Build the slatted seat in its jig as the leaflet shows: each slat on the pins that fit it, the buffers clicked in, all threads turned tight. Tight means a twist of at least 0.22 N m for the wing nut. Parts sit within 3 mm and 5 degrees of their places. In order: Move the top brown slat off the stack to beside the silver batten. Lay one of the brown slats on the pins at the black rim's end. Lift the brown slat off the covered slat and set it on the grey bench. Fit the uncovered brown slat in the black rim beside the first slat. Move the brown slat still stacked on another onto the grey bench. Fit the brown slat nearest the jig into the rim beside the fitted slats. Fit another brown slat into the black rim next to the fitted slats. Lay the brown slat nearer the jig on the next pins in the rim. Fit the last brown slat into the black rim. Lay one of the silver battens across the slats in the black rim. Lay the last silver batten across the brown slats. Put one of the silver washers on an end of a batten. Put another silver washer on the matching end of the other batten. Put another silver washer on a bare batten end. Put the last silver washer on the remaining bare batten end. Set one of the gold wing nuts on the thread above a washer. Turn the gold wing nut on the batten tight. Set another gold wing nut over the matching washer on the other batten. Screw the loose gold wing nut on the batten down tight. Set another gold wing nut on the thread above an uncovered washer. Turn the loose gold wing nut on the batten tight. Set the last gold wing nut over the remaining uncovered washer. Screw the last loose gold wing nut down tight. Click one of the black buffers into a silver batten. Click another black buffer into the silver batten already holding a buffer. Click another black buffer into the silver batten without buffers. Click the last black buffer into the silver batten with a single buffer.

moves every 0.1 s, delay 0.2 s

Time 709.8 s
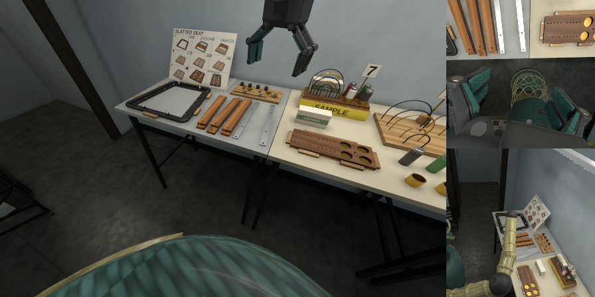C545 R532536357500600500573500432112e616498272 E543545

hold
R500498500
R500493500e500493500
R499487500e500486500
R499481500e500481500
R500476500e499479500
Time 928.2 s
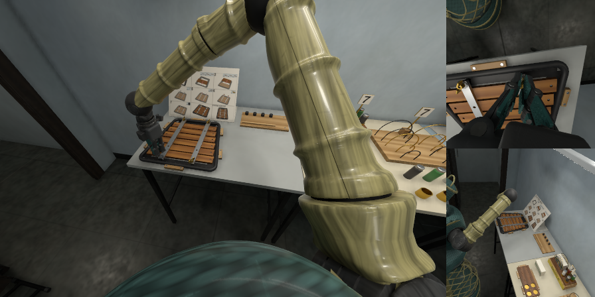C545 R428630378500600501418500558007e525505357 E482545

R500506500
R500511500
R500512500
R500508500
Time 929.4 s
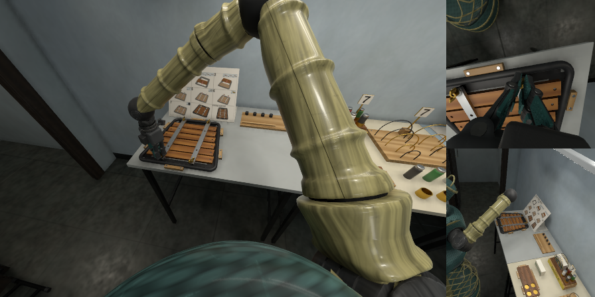C545 R427636378500600500427500568007e522506357 E482545

R499501500500530499500
hold
R500500501501501500500
hold
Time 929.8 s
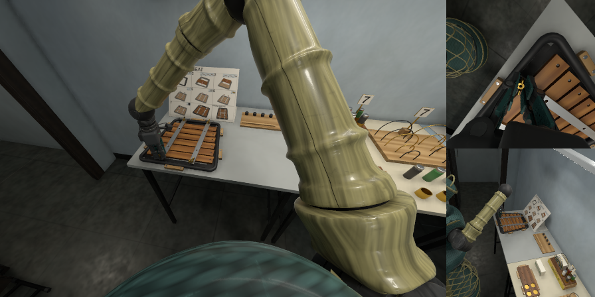C545 R428636378500600500482500598026e514499350 E482545

R500499499500500500500
hold
hold
hold
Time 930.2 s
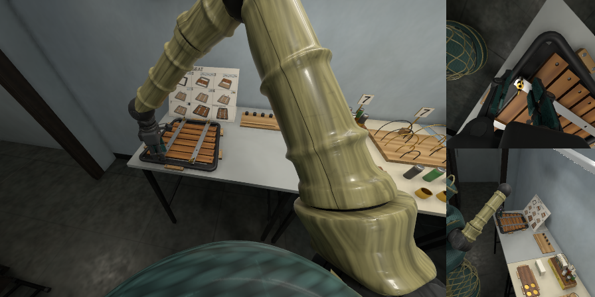C545 R428636378500600500483500599042e514499349 E482545

R502496500503500484500e477506495
R504492501505500468500e445509481
R502491500507500462500e431517476
R500492499507500460500e438534488
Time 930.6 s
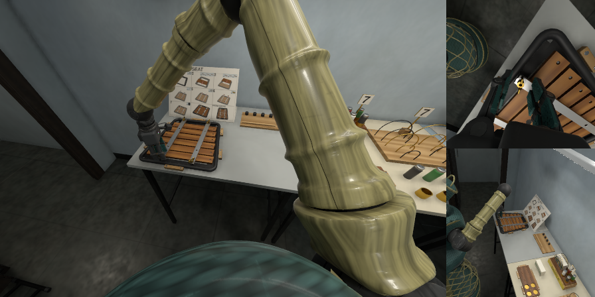C545 R428636378503600501484500599042e510500349 E482545

R502494500507500460500e447550501
R509497497505500471500e470536504
R516499490e495508502
R519498483501500497500e506491499
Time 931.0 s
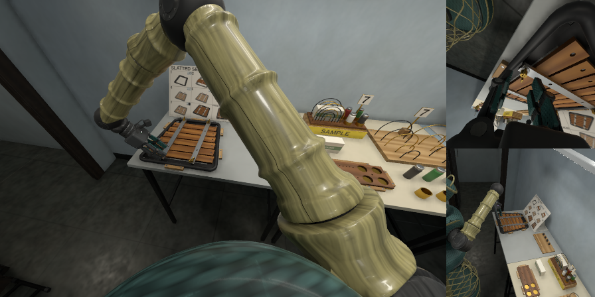C545 R429632378561578510484500599042e485513344 E482545

R513498478e504488495
R498501478500500499500e496495493
R486501479e489502493
R479501487e490511500
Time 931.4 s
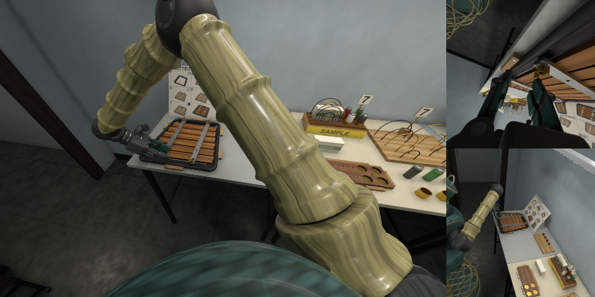C545 R435632372569571512484499599042e484513343 E482545

R476501499e494520509
R480502512e497522512
R487501521e498517509
R499500523
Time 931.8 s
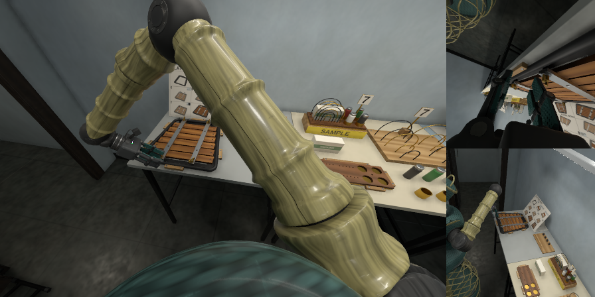C545 R428632367570571512484499599042e481517344 E482545

R511500521
R520501513
R525501502
R522501490e515489503
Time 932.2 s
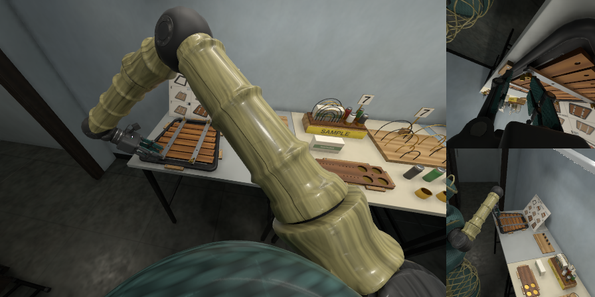C545 R427632376570571512484500599041e482521347 E482545

R515500481e510490500
R503500477e500493496
R491500477e492498493
R481500485e487505494
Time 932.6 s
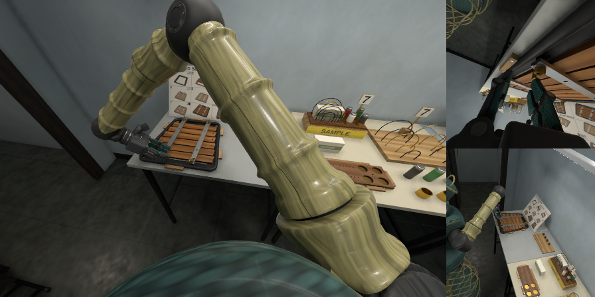C545 R435632373570571512483499599042e488516348 E482545

R476501496
R478501508
R484501518
R496500523
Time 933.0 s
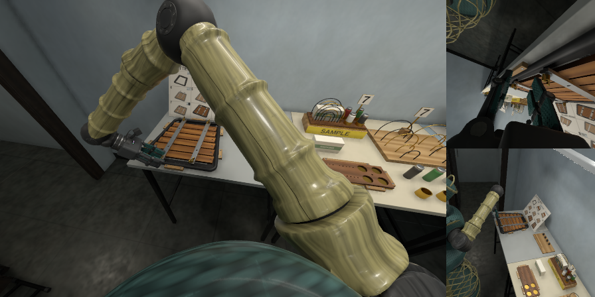C545 R429632367570571512484499599042e483517345 E482545

R507500523
R517500516e514498509
R524501506e518492508
R523501494e516489504
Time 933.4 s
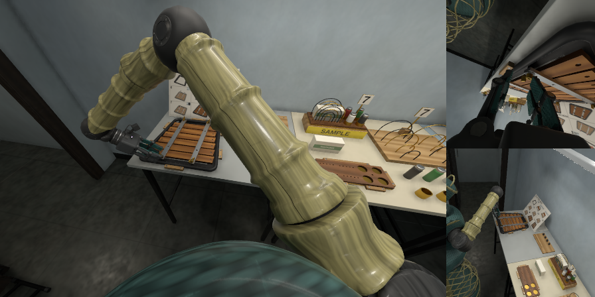C545 R426632375570571512484500599041e482521346 E482545

R518501483e510488500
R507501477e502491496
R495500476e495496494
R485500482
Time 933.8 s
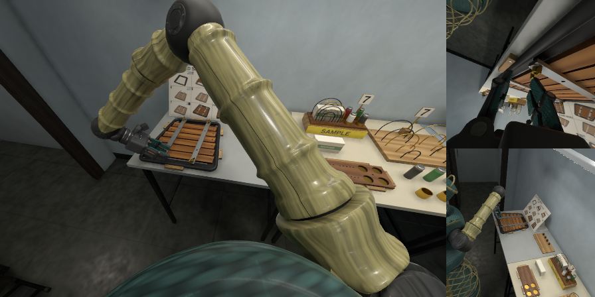C545 R435632373569571512483499599042e488516348 E482545

R478500492
R477501504
R480502515
R492501522
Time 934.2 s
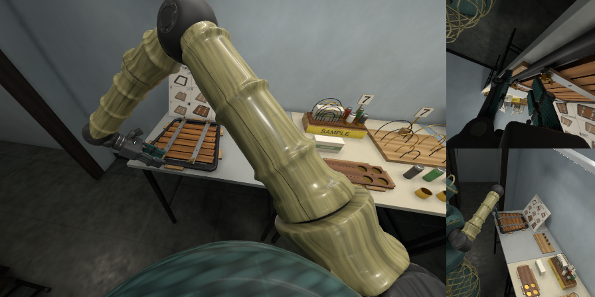C545 R430632367570570512484499599042e483517345 E482545

R504500524e506506508
R515500518e513500510
R522501510e516494508
R523501497
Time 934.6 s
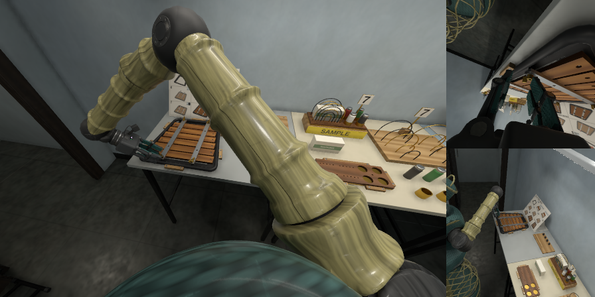C545 R426632374570571512484500599041e481521346 E482545

R521501486
R512500492
R500500507
R488500513
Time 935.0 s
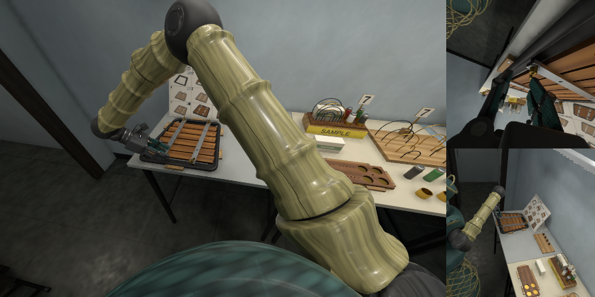C545 R434632374569571512483499599041e487517348 E482545

R481501510500499500500
R485500505498485504500e501498500
R494500503496465510500e523478502
R500500502494454513500e539469505
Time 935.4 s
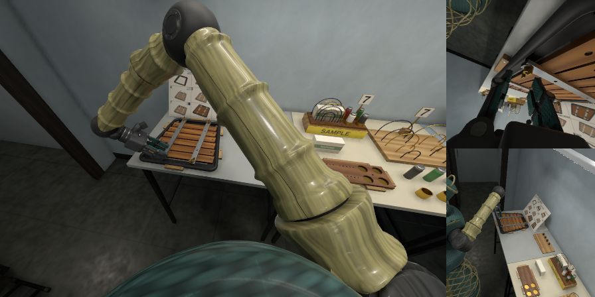C545 R431633378570571512483500599042e485519347 E482545

R500500501492451513500
R497501501489450511500
R497502500487450509500
R499502499486452506500
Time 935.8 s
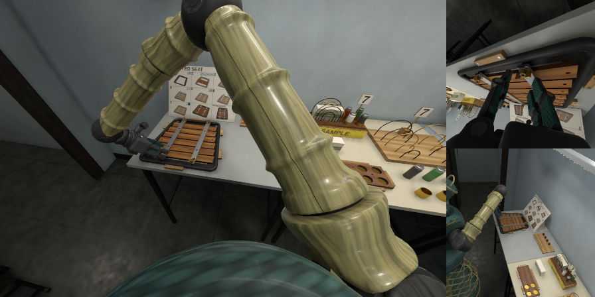C545 R429633379541582540429500571042e498509350 E482545

R499501499486454503500
R498502499486457501500e553518526
R499503499487460499500
R500503499488463498500e539529524
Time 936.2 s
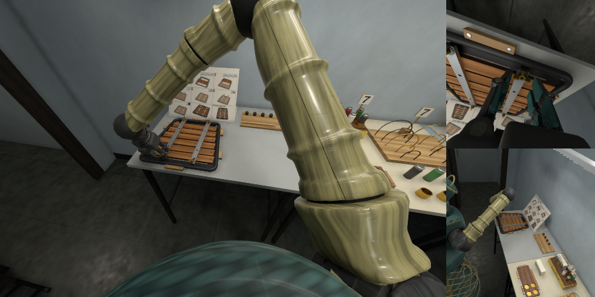C545 R428634379503592538400501506042e521507358 E482545

R499502498489463496500e534538525
R500503499490462494500e525538521
R501503500491462493500
R501503498492461492500e503526511
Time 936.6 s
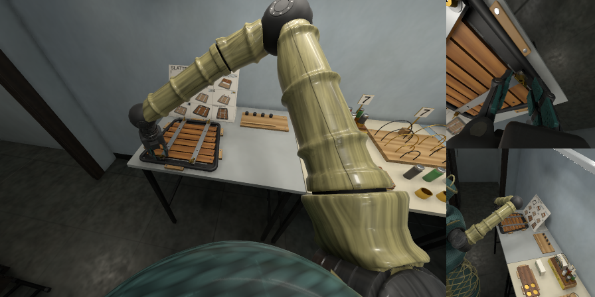C545 R427635378491598518414501450042e538520368 E482545

R500502498493461490460
R500502500496473493460
R500501500498489497461
hold
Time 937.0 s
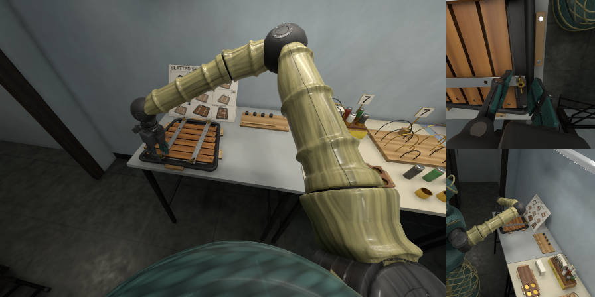C545 R428636378498600502456501410039e540531373 E482545

hold
hold
hold
hold
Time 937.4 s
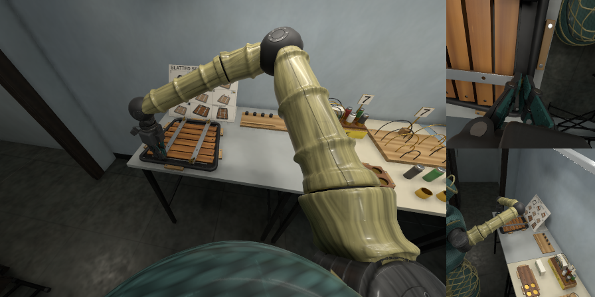C545 R428636378500600500465500406008e539532374 E482545

R500499500501522500500e498495498
R499499500501544500500
R499499500500551500500e493484493
R499499500500551500500
R500499500501553500500e491481491
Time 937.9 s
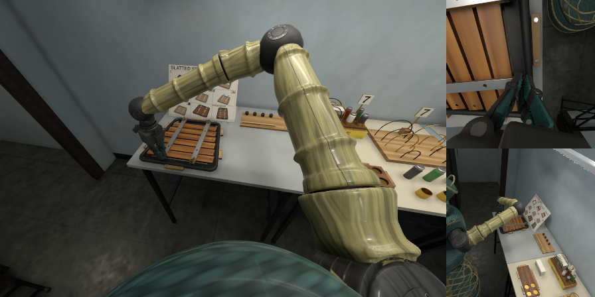C545 R428636378500600500437500422007e538530372 E482545

R499499500501554500500
R499499500500554500500
R499499500500554500500e487479487
R499499499500555499500
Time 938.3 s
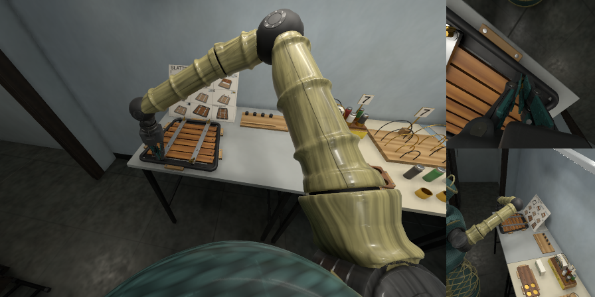C545 R428636378500600500400500491007e534522369 E482545

R499499499500555499500e483478485
R499499499500555500500
R499499499500554500500e481477482
R499499499500554499500
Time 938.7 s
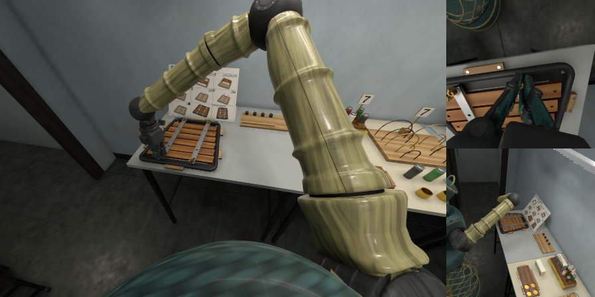C545 R428636378500600500426500567007e528513363 E482545

R499499499500555499500e477478478
R499499499500555499500
R499499499500554499500
R499499499500554499500e473481474
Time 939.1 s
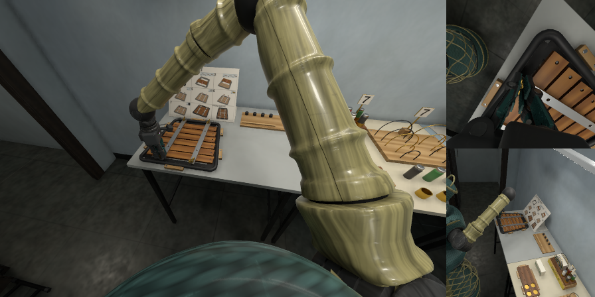C545 R428636378499600500498500600007e520503355 E482545

R499499499500555500500
R499498499500555500500
R499498499500555499500e470486471
R499498499500555499500
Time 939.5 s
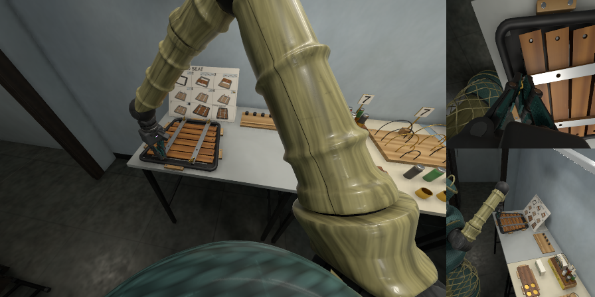C545 R428636378500600500572501569007e508495344 E482545

R499498499500554499500
R499498499501543499500e476493477
R499498499501529499500
R500498500500523500500
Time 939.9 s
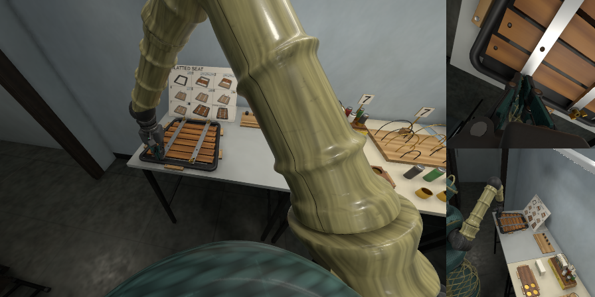C545 R428636378500600500600500494007e495490331 E482545

R500498500500521500500
R500498500500521500500e495498493
R500498500500521500500e499499497
R500498500500521500500e502499501
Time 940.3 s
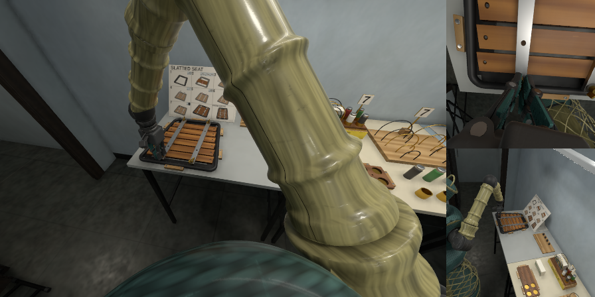C545 R428637378500600500590500457007e490489326 E482545

R500498500500521500500e502499501
R500498500500516500500
R500498500500511500500
R500498500500509500500e499499498
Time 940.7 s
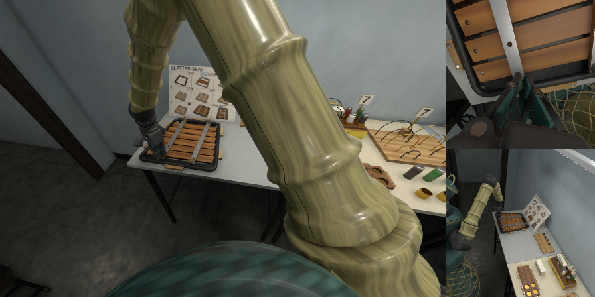C545 R428637378500600500573500431007e490489326 E482545

R500500500500500500500
hold
hold
hold
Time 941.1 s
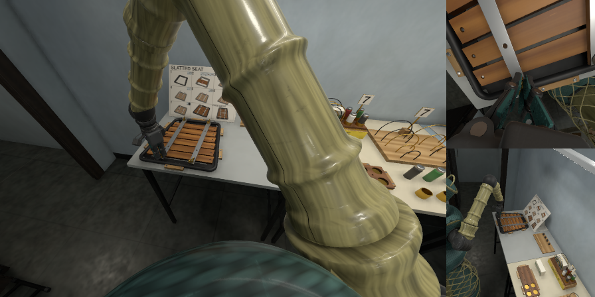C545 R428637378500600500567500426006e490489326 E482545

hold
R501500499500500500515
hold
hold
R500499500
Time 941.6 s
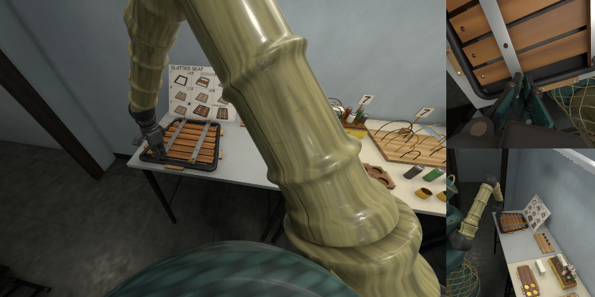C545 R428637378500600500568500427008e490489326 E482545

hold
R500496500
R500491500
R505483503
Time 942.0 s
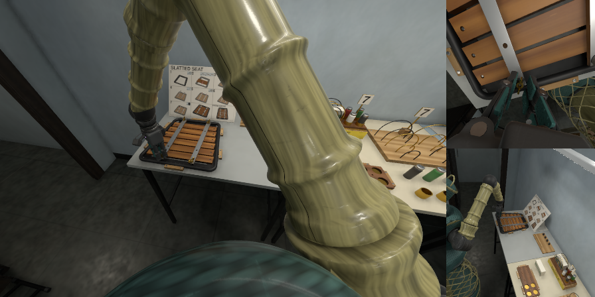C545 R428636378500600500568500427022e490489326 E482545

R512476508500499500500
R526480518500496500500
R542490529500494500503
R551498535500492500500
